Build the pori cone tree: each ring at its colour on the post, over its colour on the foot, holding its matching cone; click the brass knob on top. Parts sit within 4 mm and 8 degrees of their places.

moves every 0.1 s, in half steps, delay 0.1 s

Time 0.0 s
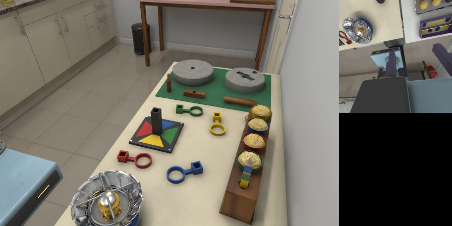C537 R446556272500600500467500406072e379497319

hold
B500503500
B500510500
B500520500
B500531500
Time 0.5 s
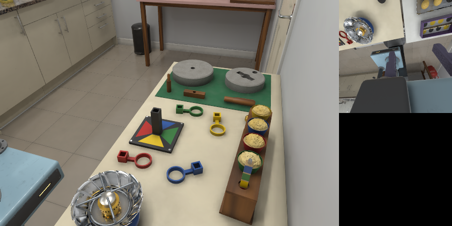C537 R447556274500600500467500406072e380497321

B500540500
B500547500
B500553500
B500559500
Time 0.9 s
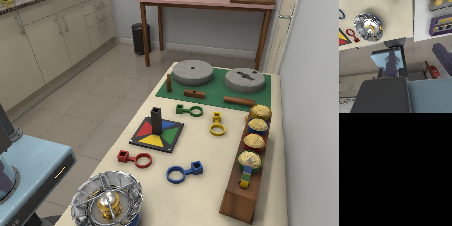C537 R453556292500600500467500406072e385497336

B500563500
B500564500
B500565499
B500564499
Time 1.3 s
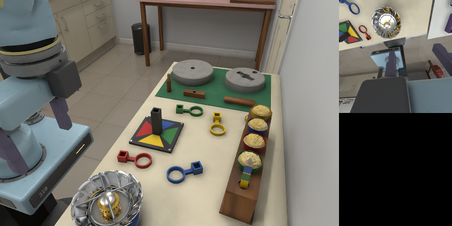C537 R462556318500600500467500406072e394497362

B500561500
B499557500
B499551500
B500543500
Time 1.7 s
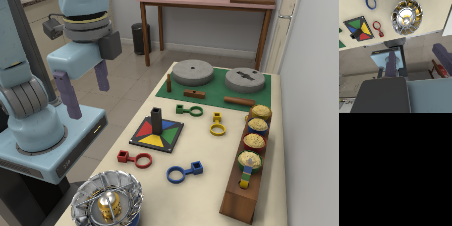C537 R470556343500600500467500406072e402497387

B501534500
B500525500
B499516500
B500507500
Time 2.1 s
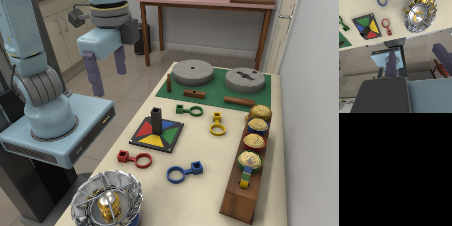C537 R475556356499600500467500406072e408497402

hold
hold
hold
hold
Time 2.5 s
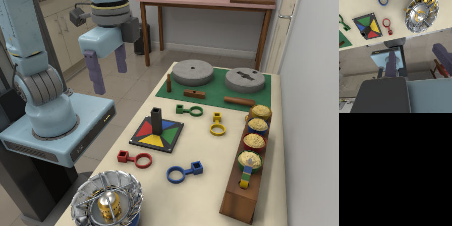C537 R475556357500600500467500406072e408497404

hold
R513508495500490500474
R531520487500478500500
R559536477500460500500
R582550469500444500500
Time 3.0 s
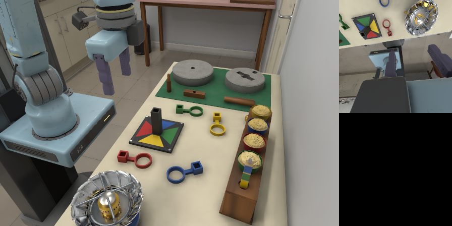C537 R478558355499600500475500403057e411498402

R596560462500434500500
R601562460500430500500
R603562461498428499500
R603562461499428497500
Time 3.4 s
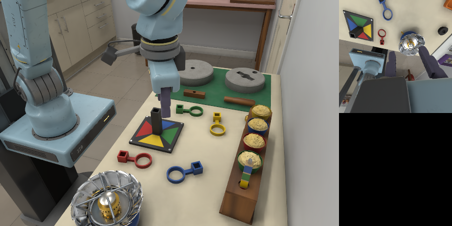C537 R498570348499600501522501402046e428506388

R601562460499430497500
R601562460500430500500
R598560463500432500500
R591556464499436497500
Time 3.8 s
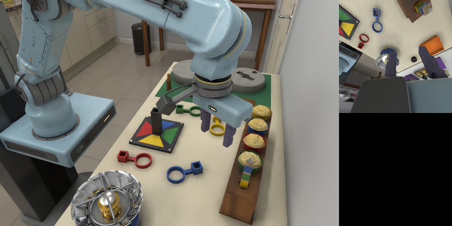C537 R517582341500600500564500423046e447522375

R565540473498454499500
R538522486498474499500
R518510492501486498500
R509504495
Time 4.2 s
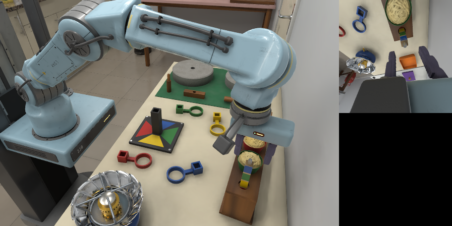C537 R534593335499600500589501454046e460539369

hold
R502500501498500499500
hold
hold
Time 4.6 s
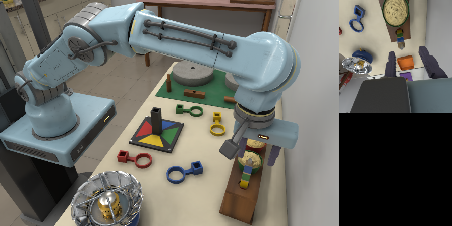C537 R536594334500600500591500458046e461541368

R504516502
R508534506500500500486
R509546504
R504548502
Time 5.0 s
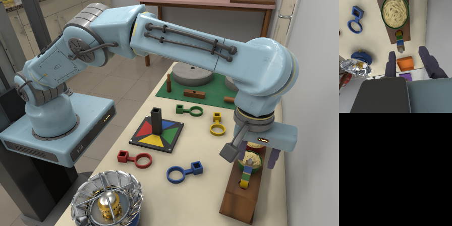C537 R537597335500600500591500458046e462541368

R500542500
R500536500500500500489
R503520499
R503506497
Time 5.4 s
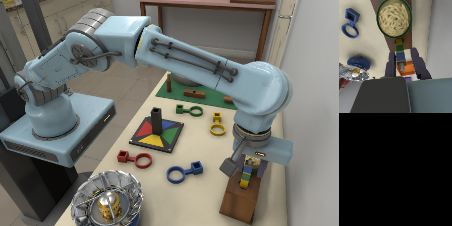C537 R537607335500600500591500458025e463543367

R503498497
hold
hold
R500500500500500500479
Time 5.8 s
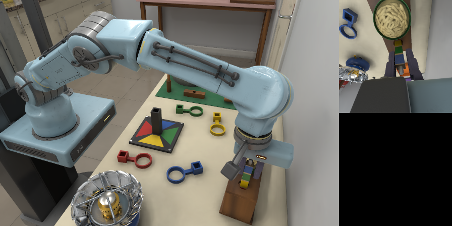C537 R538608334500600500591500458021e463545367

hold
hold
hold
hold
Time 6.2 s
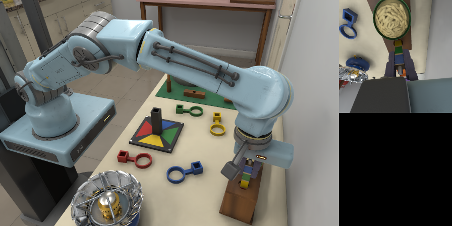C537 R538608334500600500591500458015e463545367

hold
R500498500
R500484500
R500466500
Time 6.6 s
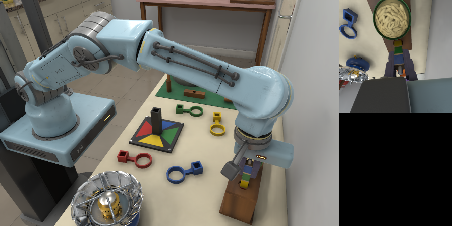C537 R538608334500600500591500458014e463545367

R499438502
R501418503
R501424503
R500450500
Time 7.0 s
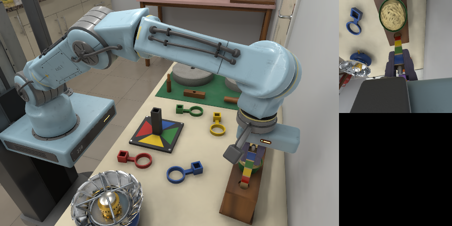C537 R538595335501600500591499458014e463542369

R499476497
R500494500
hold
hold
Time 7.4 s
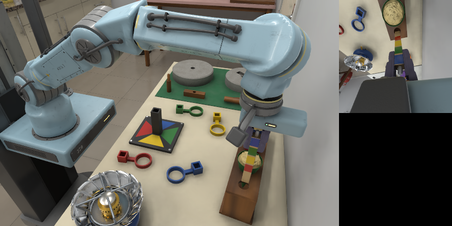C537 R538588335500600500591500458014e464543370

hold
R500500500
R499490502
R498472504
R486452518
R467436543
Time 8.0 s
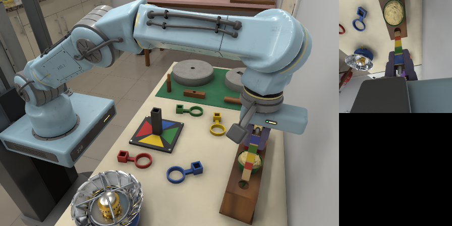C537 R538585335500600500591500458014e464543371

R453440561500498500500
R450470568
R453496567502498501500
R448502573502498501500
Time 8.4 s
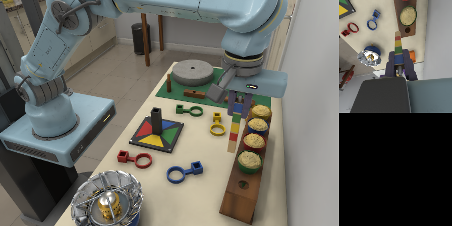C537 R529575347500600500591500459014e453525377

R441504584500498500500e430436538
R433506593500496500500
R427508602
R426510605499496502500
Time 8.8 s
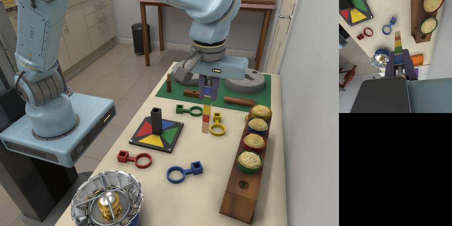C537 R516576365500600500592500461014e438511386

R426510605
R424510605502498501500
R423510606502496501500
R430516599
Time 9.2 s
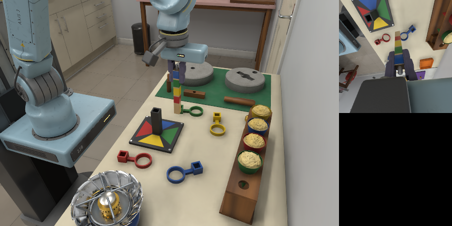C537 R501578385500600500593500463014e422501400

R444530581500498500500
R458540558500498500500
R479536530
R494528508
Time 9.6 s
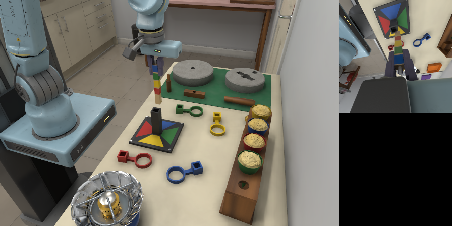C537 R486584405500600500594500465014e412497410

R501516498
R501506498
R501502498
hold
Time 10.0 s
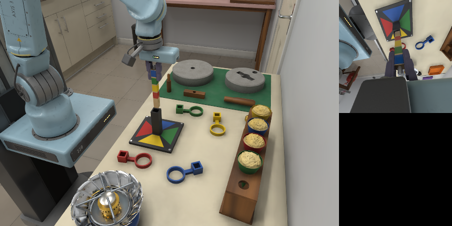C537 R485588407500600500594500466014e413497409

hold
R496506498
R493514495502498501500
R495518496
